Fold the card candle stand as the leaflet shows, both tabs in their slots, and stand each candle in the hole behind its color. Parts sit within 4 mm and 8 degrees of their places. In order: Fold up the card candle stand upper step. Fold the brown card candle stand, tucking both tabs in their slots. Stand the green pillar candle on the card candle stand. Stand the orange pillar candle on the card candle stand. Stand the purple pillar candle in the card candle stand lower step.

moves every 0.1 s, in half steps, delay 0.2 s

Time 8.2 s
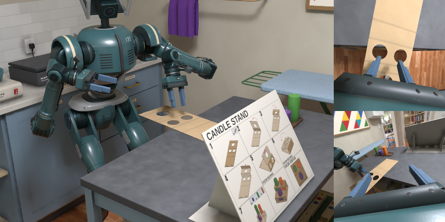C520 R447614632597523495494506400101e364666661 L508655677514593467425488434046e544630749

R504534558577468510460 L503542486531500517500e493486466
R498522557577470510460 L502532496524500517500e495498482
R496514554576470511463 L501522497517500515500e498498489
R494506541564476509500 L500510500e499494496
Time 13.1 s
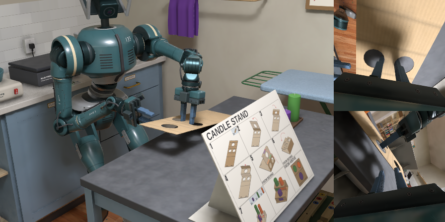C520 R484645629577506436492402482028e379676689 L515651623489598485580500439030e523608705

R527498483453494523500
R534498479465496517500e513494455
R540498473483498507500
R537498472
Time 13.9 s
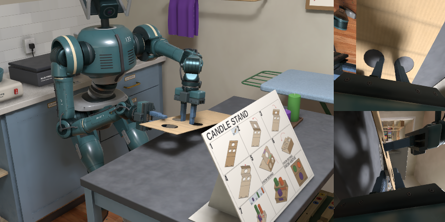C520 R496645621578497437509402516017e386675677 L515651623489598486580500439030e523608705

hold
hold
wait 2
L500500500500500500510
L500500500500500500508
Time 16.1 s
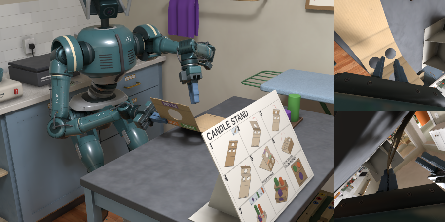C520 R498645623579496439553454572001e382667657 L523633631511588455522453414026e540605724

R508508509445500543500 L515468519477546470500
R508510509445500543500e503472462 L515466519478544471500
R508510509445500543500e503470462 L514470517482540474500
R507508507445500543500e505472465 L510474515484532477500
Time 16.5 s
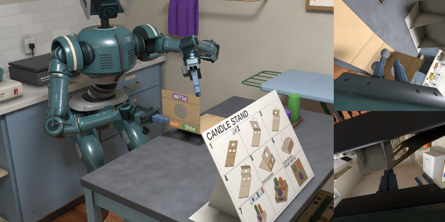C520 R500646624580496441560504580001e381662650 L527626635512576437481439423026e547605737

R505506507450500540500e505476472 L507482510490522485500
R503504505457500532500e504480478 L502492503495510493500
R502502503471500522500
R503502501486500512500
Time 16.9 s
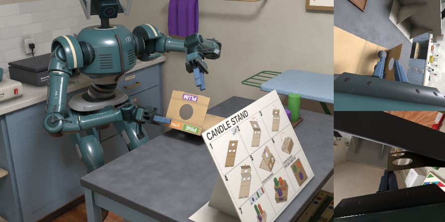C520 R501648626581496442552551569001e382657643 L529620638507567426455436438026e550606746

R501500502
R500500500500500500500
hold
hold
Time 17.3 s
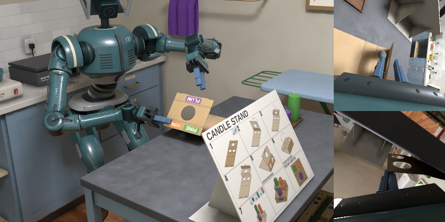C520 R501648627582497442546565561001e383655641 L529620638507567426454436439026e550606746

L496508491
L490516482499502503500
L485526471
L485530467
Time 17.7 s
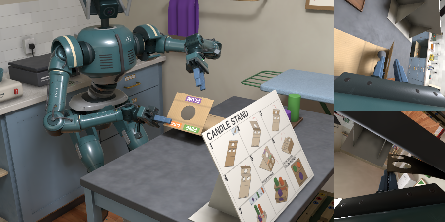C520 R501648627582497442546564561001e383655641 L528621637506567426454436439026e549606746

L481534469
L483532475
L485528481
L490522485
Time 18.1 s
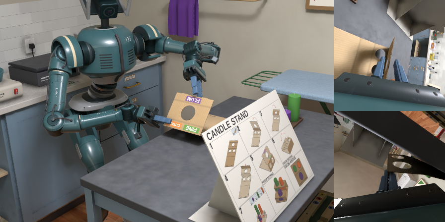C520 R501648626582497442546564562001e383655641 L525628631505567426454435439026e548609741

hold
hold
L498500501
L500500500500500500474
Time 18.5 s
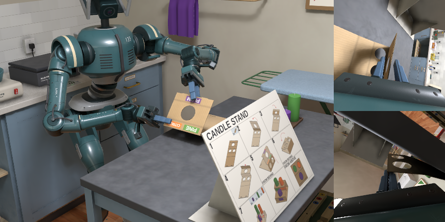C520 R501648626582497442546564562001e383655641 L523631628505567426454435439026e546611738

hold
L500500500
hold
hold
hold
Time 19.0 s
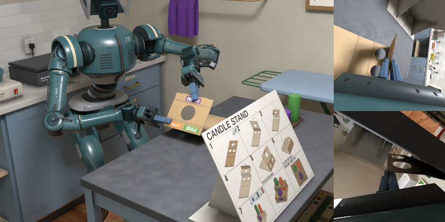C520 R501648626582497442546564562001e383655641 L523631628505567426454435439003e546611738

hold
hold
L485488481490500510500
L469478458478500518500
L452484438468500524500
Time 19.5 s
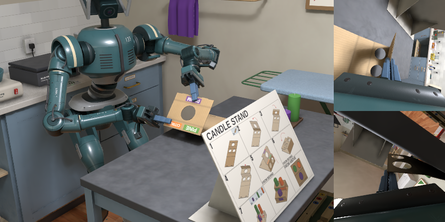C520 R501648627582497442546564562001e383655641 L523631628505566425454435440001e546611738

L442498426462500529500
L442522426461500532500
L448542431462500529500e457582476
L461552447468500524500
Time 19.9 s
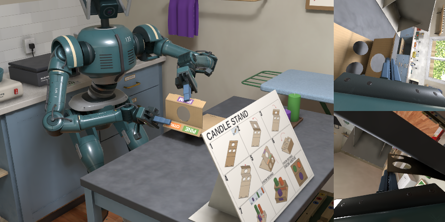C520 R501649626581497442546564562001e382655641 L513628615494547412468416457001e543618733

L476546468478500518515
L497514495495500503500
L514480520512500489500
L532458543525500480500e545426515
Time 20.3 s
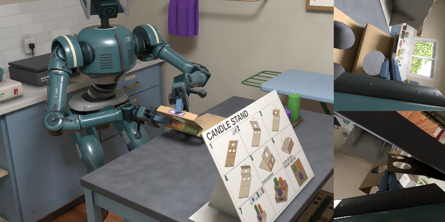C520 R501649626582498442546564562001e383655641 L506636606489527404482405475010e534634729

R500500500 L545454559529502478500e550414526
L554450567523502484500e547428543
L554454572512504489484e541452564
L556484578501522477500e540468589
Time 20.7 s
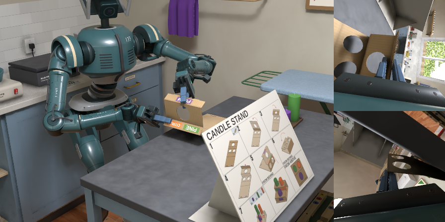C520 R501648626582496442546564561001e383655641 L513628616493543410470413460017e541622733

R500500500498500501500 L556520581497544461500e537470606
R501500502493500505500 L551542574495554455500e525478592
R502498503488500511500 L542542561494552456500
R502498503485500513500 L536546555495550457500
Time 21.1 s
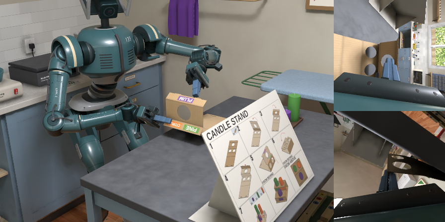C520 R501648627582496442546565561001e383655641 L525627632485547413446422468000e549614749

R503496505480500516500 L536548555495552455500
R505496507473500521500 L538550559496556452500e494536533
R506494508468500524500 L540550562495558450500e488552525
R506494508462500529500 L547560572493564444500e483560521
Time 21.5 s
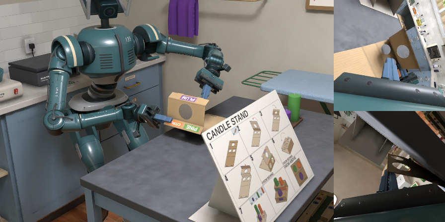C520 R502647628582497443539576552001e384653640 L533637644470551420418444495000e551614762

R507492510455500533500 L558572584492574435500e488538521
R508492512452500536500 L559572586494572439500e495514521
R509492513453500537500 L553560573495560447500
R511492512453500537500e524470479 L534542549498540465500
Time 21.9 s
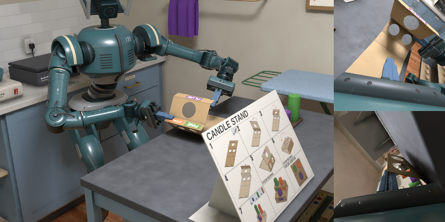C520 R503646630582498443521594527001e386649636 L543650660458563435410481540000e548624767

R511492512450500537500e525468480 L516520523499518484500
R512494514450500537500e526470482
R510494515451500538500e529472485
R510492515456500535500e525474487 L501500497502500499500
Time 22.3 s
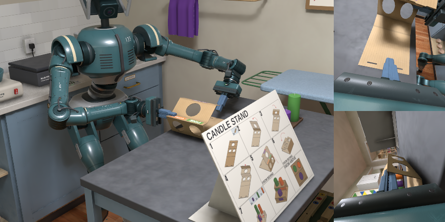C520 R505645632583499444495600492001e391643632 L549657669457570443420500560000e548624770

R508492512465500527500e522476490
R505496507477500516500e515486494
R504500502488500508500 L500500500
hold
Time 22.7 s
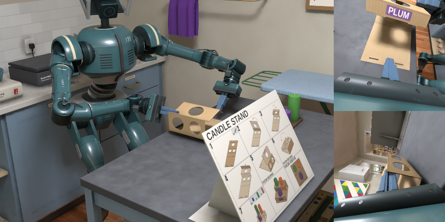C520 R507643635582501443474590464001e396638629 L549657668457571444420500560000e548624770

R500500500
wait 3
L497508492
L493518483502500499500
L486530473503502498500
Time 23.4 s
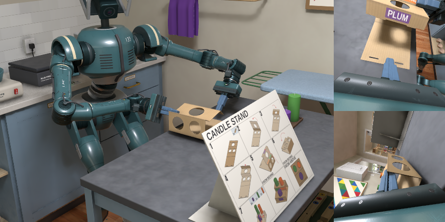C520 R507643635582501443473588462001e397637629 L549657668457571444420500560000e548624770

L487534470504502495500
L490532478
L495526489
L498520497
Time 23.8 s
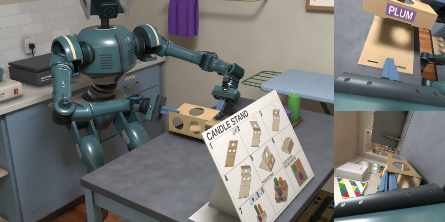C520 R507643635582501443473588462001e397637629 L547662663458573446421500561000e547626765

L499514498
L500512500
hold
hold
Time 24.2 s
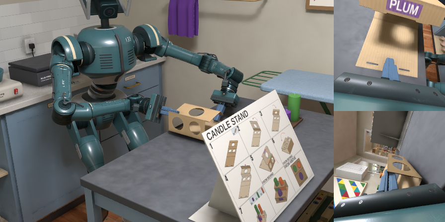C520 R507643635582501443472588462001e397637629 L546665662458573445421501561000e547628764

R500502500498500501500
R504504502495500503500
R514500517485500510500
R525494533475500517500
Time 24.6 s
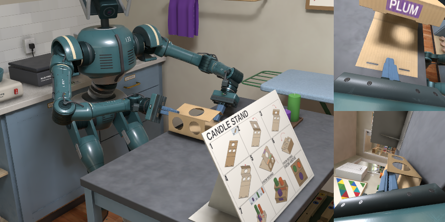C520 R507644635582502443472588462001e397637629 L546665662458572445421501561000e547628764

R533494541469500522500
R534496542465500527500
R534500542460500530500
R533504541458500531500e557478512
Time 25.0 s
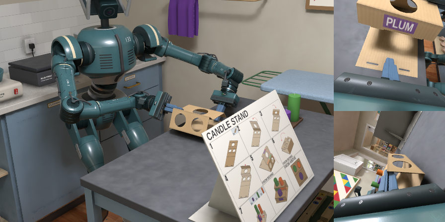C520 R512643642582502442461576447001e404637630 L546665662458572445421501561000e547628764

R528510537460500530500e552478513
R524512532463498528500
R522516529468498524500 L502512503504498499500
R521516527473498521500 L506512505506498498500
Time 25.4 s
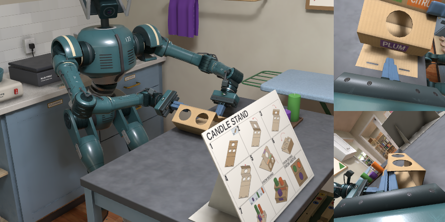C520 R518644650581503441447547430001e416633633 L546666662458572445421501561000e547628763

R520518525475500520500 L510512510507500495500
R518520522476500519500 L511512512507500495500
R515522521480498516500 L509512513507500495500
R514524520480498514500 L509512513507500495500
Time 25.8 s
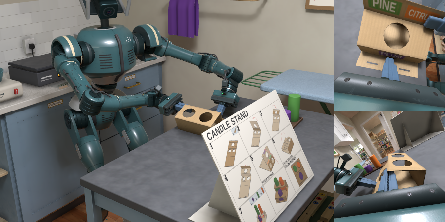C520 R522647655580503440441524423001e424631636 L547666663459574447421501561000e547627763

R514524520484498511500 L507512510507500495500
R511522516488498511500 L505512507506500498500
R509518513490500510500 L501510504504500499500
R507514510490500510500
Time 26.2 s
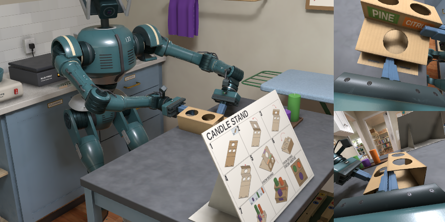C520 R525652658580503440440508420001e428631640 L549666664462577449421501561000e547626764

hold
R502506503
R502504503500498500500
L498510501
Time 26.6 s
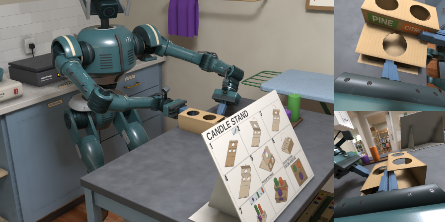C520 R526653660579503439439500421001e431632642 L549666665462577449421501561000e547626764

hold
R501502502
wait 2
R502506503 L501510504498502504500
R503508505 L503510508491504508500
R505508507 L504508509484504516500
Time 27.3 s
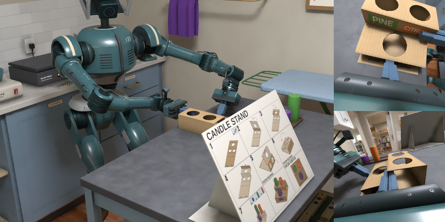C520 R526654660579503439439500421001e431632642 L549666665462577449421501561000e547626764

L504510509478502520500
R501502502 L506508508476500521500
L507510510478500518500
L506510508488500511500
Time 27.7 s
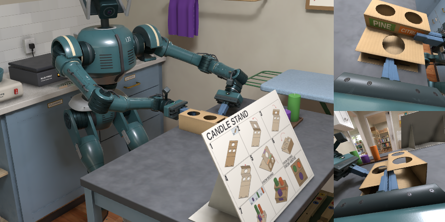C520 R527655660580503439439500420001e431632643 L550665666452564440422500562000e546629767

L503508508
L503502508
L505486511500500500500
L512448518493500505500
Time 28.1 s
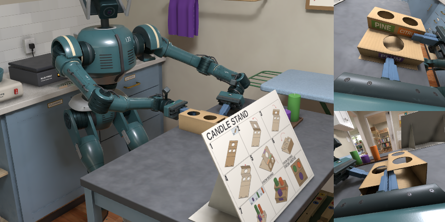C520 R527655660580503439439501420001e431632643 L551665668449555435422500562000e545632770

L519422524490500507500
L515440519493502507500
hold
L500498500
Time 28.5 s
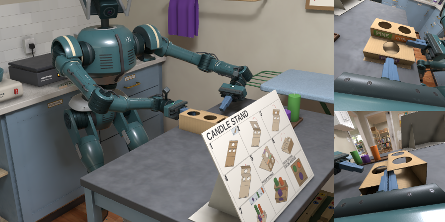C520 R527655661580503440440501420001e431632643 L554655671447551432421501562000e546629773

hold
hold
R500500500498500501514 L504480499508482494500
L513460498515460490540
R500500500500500500500 L544448497515440490540
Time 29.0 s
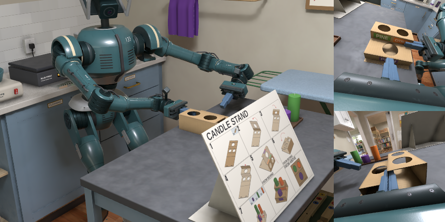C520 R527655661580503440440501420001e431632643 L554653672446550433422500563000e546628774

L579454494510426493540
L614466492503418498540
R498500501 L634474493496412498540
R487500509 L643480496492410498540
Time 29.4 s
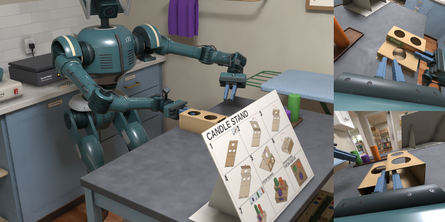C520 R527655660580503440440500420015e431632643 L563645671478560423404501529021e547620782

R475500520 L646482501492410498533
R462498529e495502496 L646482504492410498500
R453496530501498502500 L644482505492412498500
R453482503502492503500 L621484506492424498500
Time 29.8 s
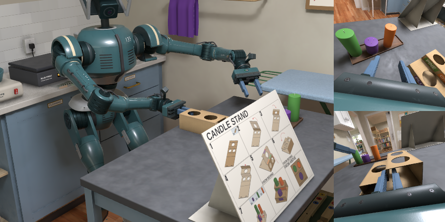C520 R524655663580503440440500420015e430633642 L591640670528557423405502467057e548617782

R457464469503486505500 L589488506494444499500
R452446441503478508500 L551496504497468499500
R445438431505474511500 L520500501500486500500
R446440435507476510500e387414427
